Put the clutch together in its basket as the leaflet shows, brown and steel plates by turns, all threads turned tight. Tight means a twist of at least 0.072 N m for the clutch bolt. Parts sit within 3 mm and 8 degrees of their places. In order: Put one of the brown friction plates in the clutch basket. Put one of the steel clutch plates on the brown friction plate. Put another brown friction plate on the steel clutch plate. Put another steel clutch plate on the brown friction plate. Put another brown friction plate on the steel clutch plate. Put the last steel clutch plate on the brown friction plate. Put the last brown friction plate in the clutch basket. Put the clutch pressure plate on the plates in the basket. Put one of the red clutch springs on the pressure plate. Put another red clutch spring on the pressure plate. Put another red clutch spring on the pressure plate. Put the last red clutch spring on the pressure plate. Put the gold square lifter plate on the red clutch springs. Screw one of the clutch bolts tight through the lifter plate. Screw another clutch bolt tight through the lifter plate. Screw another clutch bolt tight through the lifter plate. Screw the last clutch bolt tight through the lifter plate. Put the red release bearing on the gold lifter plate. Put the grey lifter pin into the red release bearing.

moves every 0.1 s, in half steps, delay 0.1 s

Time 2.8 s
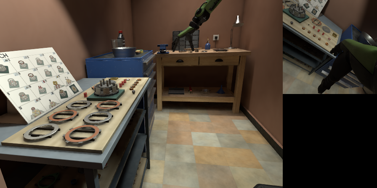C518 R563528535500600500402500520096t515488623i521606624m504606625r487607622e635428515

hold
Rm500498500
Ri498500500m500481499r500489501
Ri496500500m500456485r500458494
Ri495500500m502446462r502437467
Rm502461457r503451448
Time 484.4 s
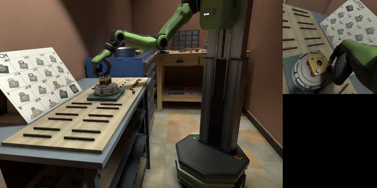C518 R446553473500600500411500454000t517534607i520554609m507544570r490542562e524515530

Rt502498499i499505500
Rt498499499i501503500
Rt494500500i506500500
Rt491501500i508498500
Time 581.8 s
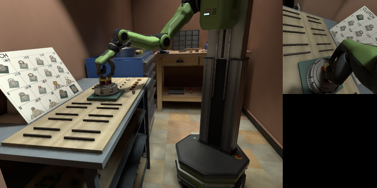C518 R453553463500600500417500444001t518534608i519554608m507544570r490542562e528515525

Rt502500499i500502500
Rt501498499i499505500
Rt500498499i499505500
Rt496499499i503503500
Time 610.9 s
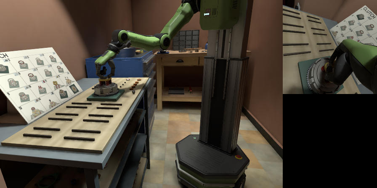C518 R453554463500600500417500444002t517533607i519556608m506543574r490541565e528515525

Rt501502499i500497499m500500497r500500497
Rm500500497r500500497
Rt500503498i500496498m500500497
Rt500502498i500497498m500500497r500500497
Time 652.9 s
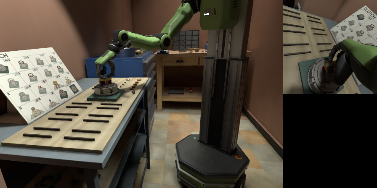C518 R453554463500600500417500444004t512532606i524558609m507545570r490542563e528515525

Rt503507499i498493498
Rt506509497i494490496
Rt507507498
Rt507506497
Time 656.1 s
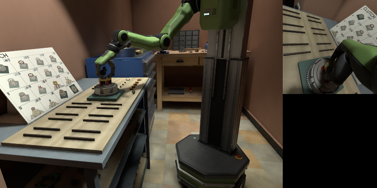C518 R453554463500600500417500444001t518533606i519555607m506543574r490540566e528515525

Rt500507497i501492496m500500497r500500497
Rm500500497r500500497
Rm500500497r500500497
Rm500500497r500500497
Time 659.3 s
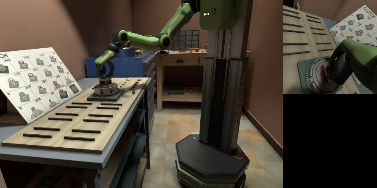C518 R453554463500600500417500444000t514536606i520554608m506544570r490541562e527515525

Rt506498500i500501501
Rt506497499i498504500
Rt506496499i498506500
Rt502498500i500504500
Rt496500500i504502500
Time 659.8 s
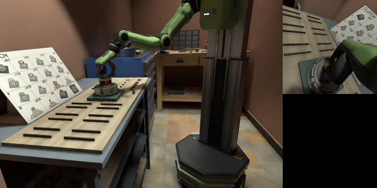C518 R454554462500600500417500444004t519532606i518558608m506544570r490541562e528515525

Rt491501500i507499500
Rt491502500i508497500
Rt494503500i504496500
R500500500t501506499i499493498
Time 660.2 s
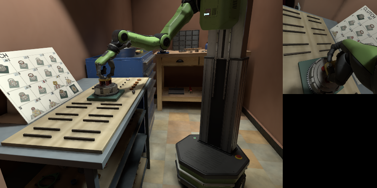C518 R453554463500600500417500444003t510533606i527557608m506544570r490541562e528515525

R500500500t505509497i495490496
Rt507509497i495490496
Rt507507498i496493496
Rt507507497i495493495
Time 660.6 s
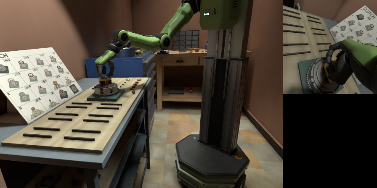C518 R453554463500600500417500444000t511536607i526552608m506544570r490541562e528515525

Rt507507496
Rt508507496
Ri498492495
Rt508508495
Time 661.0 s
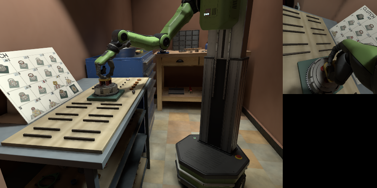C518 R453554463500600500417500444000t512536607i522554609m506544570r490541562e528515525

hold
Rt508508496i500493496
hold
Rt506498500i499503500
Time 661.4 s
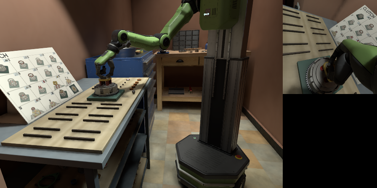C518 R453554463500600500417500444000t514536606i519554608m506544570r490541562e527515525

Rt506496500i499506500
Rt505496500
Rt499499499i502503500
Rt493500500i506500500
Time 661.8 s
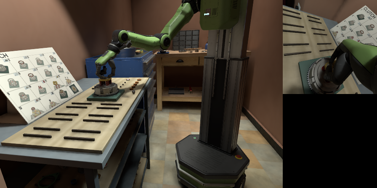C518 R454554462500600500417500444005t519532606i518559608m506544570r490541562e528515525

Rt491502500i509497500
Ri506496500
Rt498504499i501494499
R500500500t503508498i496492497
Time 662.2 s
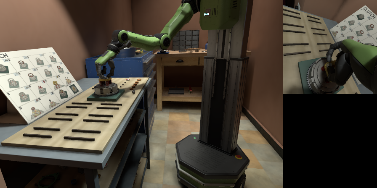C518 R453554463500600500417500444002t510534606i527556608m506544570r490541562e528515525

R500500500t506510497i494490496
Rt507507498
Ri497493496
Rt507507497
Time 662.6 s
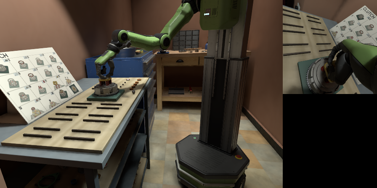C518 R453554463500600500417500444000t512536607i521553609m506544570r490541562e528515525

Rt507507496
hold
Rt507508495
Rt508508495i498492495
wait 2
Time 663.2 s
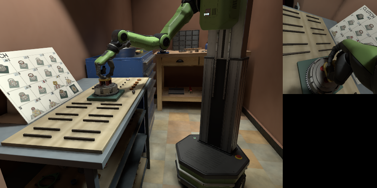C518 R453554463500600500417500444000t513536607i521554609m506544570r490541562e527515525

Rt505498500i499502500
Rt506497500i500505500
Rt505496500i499506500
Rt501498499i501504500
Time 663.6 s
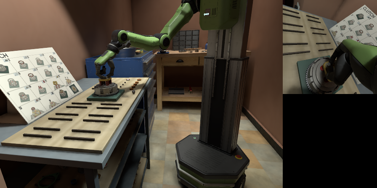C518 R453554463500600500417500444001t516534607i519556608m506544570r490541562e528515525

Rt495500499i505501500
Rt492501500i508498500
Rt491502500i507497500
Rt496503500i503495499
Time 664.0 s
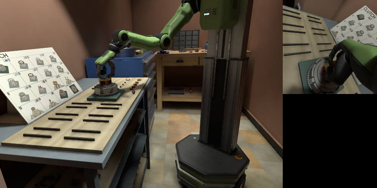C518 R453554463500600500417500444004t514532606i524559609m506544570r490541562e528515525

Rt502506499i498493498
Rt506509497i495490496
Rt507508497i495492496
hold
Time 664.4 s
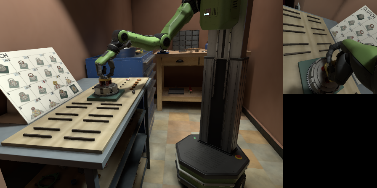C518 R453554463500600500417500444000t511536606i526553608m506544570r490541562e528515525

Rt507507497
hold
Rt508508496
Ri496492495
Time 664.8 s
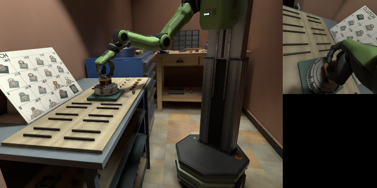C518 R453554463500600500417500444000t512536607i524554609m506544570r490541562e528515525

Rt508508495
Rt508508495i498492495
Ri501493496
Rt505499500i500501500
Rt506498499i500503500
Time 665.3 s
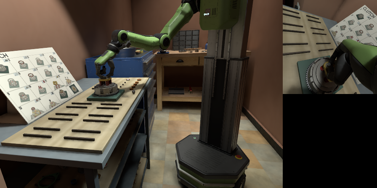C518 R453554463500600500417500444000t514535607i519554608m506544570r490541562e527515525

Rt506497499i499506500
Rt503498499i500504500
Rt496499500i503502500
Rt492501500i507499500
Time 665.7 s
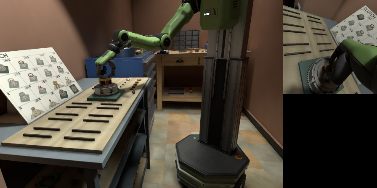C518 R454554462500600500417500444004t519532606i518559608m506544570r490541562e528515525

Rt490502500i508497500
Rt494503500i505496500
Rt500505499i500494498
Rt505508498i496491497
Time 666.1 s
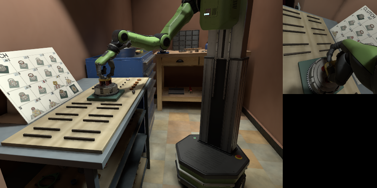C518 R453554463500600500417500444002t509534606i527556608m506544570r490541562e528515525

Rt506510497i494490496
Rt507507498i495492496
Rt507507497i496492495
Ri498493495
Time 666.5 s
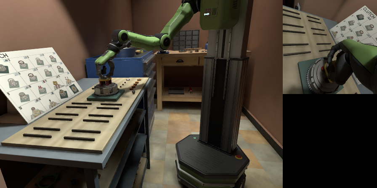C518 R453554463500600500417500444000t511536607i523554609m506544570r490541562e528515525

Rt507507496
hold
Rt507508495
Rt508508495
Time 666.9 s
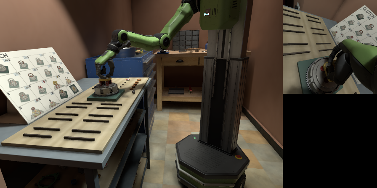C518 R453554463500600500417500444000t513536607i521554609m506544570r490541562e527515525

Ri499492495
hold
Rt505498500i498502500
Rt505497499i499505500
Rt505496500i499506500
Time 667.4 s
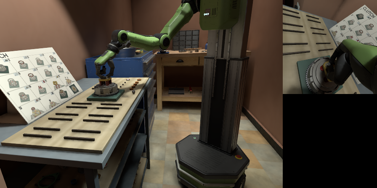C518 R452554464500600500417500444000t514535606i519554608m506544570r490541562e527515525

Rt501498500i502504500
Rt494500500i505501500
Rt491502500i508498500
Rt492502500i507497500
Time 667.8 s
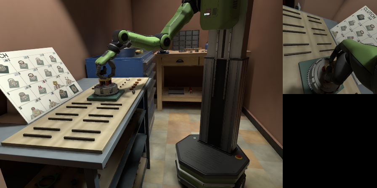C518 R453554463500600500417500444005t515532606i522559608m506544570r490541562e528515525

Rt497504499i503495499
Rt502507498i497492497
Rt506510497i494490496
Rt507507498i495492497
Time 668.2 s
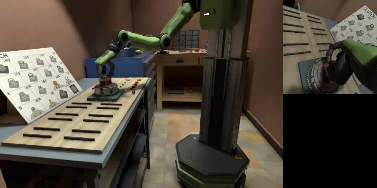C518 R453554463500600500417500444000t510536606i526554607m506544570r490541562e528515525

hold
Rt507507497
Rt507507496
Rt507507496
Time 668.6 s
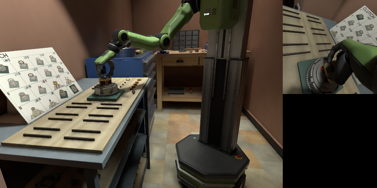C518 R453554463500600500417500444000t513536607i523554609m506544570r490541562e528515525

Rt508508496
R503502497
hold
Rt508508495
Rt506507496i497493496
Rt506503497i496498497
Rt507498499i497504499
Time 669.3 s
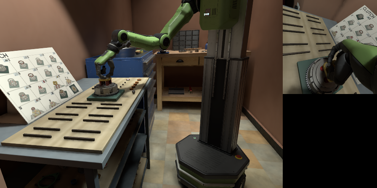C518 R453554463500600500417500444000t513536606i521554609m506544570r490541562e527515525

Rt507496500i499506500
Rt505497500
hold
Rt499500500i501501500
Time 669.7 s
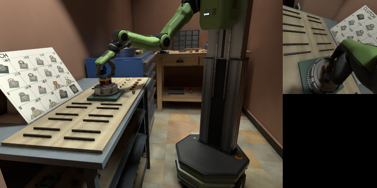C518 R453554463500600500417500444004t519532606i518559608m506544570r490541562e528515525

hold
Ri500501500
R498500501t499500500i499502499m500499503r500499502
R500500500i499502499m500499504r500499504
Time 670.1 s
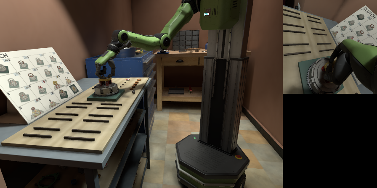C518 R453554463500600500417500444005t518532606i519560608m506544570r490541562e528515525

Rm500500502
R502500499504492502500m500500502
R502500499508484506500m500500501
R500498497511478509500
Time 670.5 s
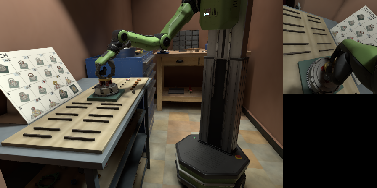C518 R453554463500600501419500442006t518532606i518562607m506544573r490540566e528515525

R502498499513474512500
R502498499513474512500
R503500497513474512500
R503500497512474514500
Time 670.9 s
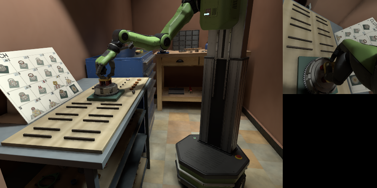C518 R453553463490599509430500428006t518532606i518562607m506543574r490540566e528515524

R503500497513474515500
R503500500512476514500
R502500499508482512500
R500500500504490507500
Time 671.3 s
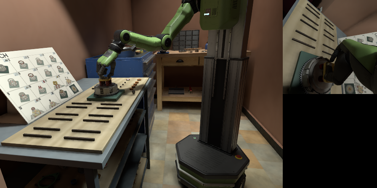C518 R453553463477596515445501416006t518532606i518562607m506543574r490540566e530516524

hold
hold
R500500500500500500500t500502500i500498500
Rt500505500i500495500
hold
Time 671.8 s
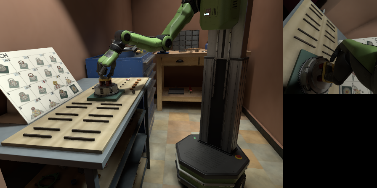C518 R453553463473595516449500414005t518532606i518562608m506543574r490540566e530517524

Rt500499500i501495500
Ri500497500
Rt501507496i502493496m500500499r500500499
Rt502518490i503485490m500500497r500500497
